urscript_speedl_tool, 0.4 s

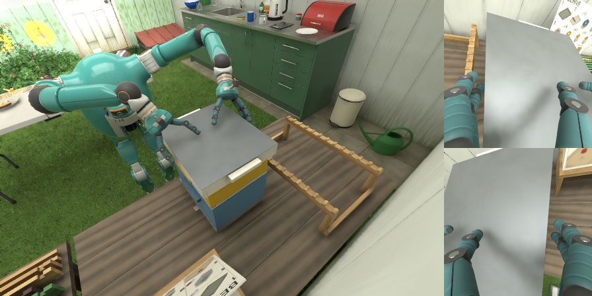R -174 468 500, 57 79 -20, -66 31 -68, 118, tips 0 -69 146, 12 66 147, -12 65 148. L 0 463 620, 11 64 -76, -87 -30 -38, 126, tips 0 76 146, 12 -74 147, -12 -64 150. Base. Camera 1528, -6 70 71, 100 8 0

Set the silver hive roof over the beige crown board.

speedl(in_tool([0.047, -0.024, -0.092, 0.00, 0.00, 0.00]), a=5) # right
rq_move(0) # right
set_thumb([0.000, -0.015, 0.000]) # right
set_index([0.000, 0.018, 0.000]) # right
set_middle([0.000, 0.016, 0.000]) # right
speedl(in_tool([0.068, 0.022, -0.081, 0.00, 0.00, 0.00]), a=5) # left
rq_move(0) # left
set_thumb([0.000, 0.000, 0.000]) # left
set_index([0.000, 0.000, 0.000]) # left
set_middle([0.000, -0.019, -0.005]) # left
set_base([0.000, 0.000, 0.000])
